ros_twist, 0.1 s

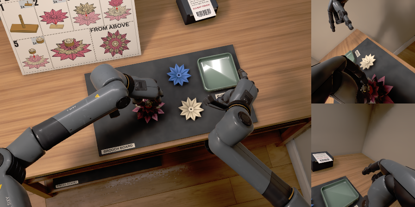R 538 -297 177, 43 13 -89, 61 -77 19, 71, tips 17 -13 122, 29 105 124, 6 44 75, -13 40 67. L 552 -48 87, 0 -4 -100, -7 100 -4, 16, tips 17 -31 123, 25 -64 125, 6 -62 124, -13 -40 60. Camera 128 -9 1280, 33 -5 -94, -12 -99 1

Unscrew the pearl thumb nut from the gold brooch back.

right_twist: {linear: {x: 0.000, y: 0.001, z: 0.000}, angular: {x: 0.00, y: 0.00, z: 0.00}}
right_gripper: {position: 0.071}
right_thumb: {thumb_x: 0.000, thumb_y: 0.000, thumb_z: 0.000}
right_index: {index_x: 0.000, index_y: 0.000, index_z: 0.000}
right_middle: {middle_x: 0.000, middle_y: 0.000, middle_z: 0.000}
right_ring: {ring_x: 0.000, ring_y: 0.000, ring_z: 0.000}
left_twist: {linear: {x: -0.003, y: 0.000, z: 0.002}, angular: {x: 0.00, y: 0.03, z: 1.73}}
left_gripper: {position: 0.000}
left_thumb: {thumb_x: 0.000, thumb_y: 0.000, thumb_z: 0.000}
left_index: {index_x: 0.000, index_y: 0.000, index_z: 0.000}
left_middle: {middle_x: 0.000, middle_y: 0.000, middle_z: 0.000}
left_ring: {ring_x: 0.000, ring_y: -0.010, ring_z: 0.003}
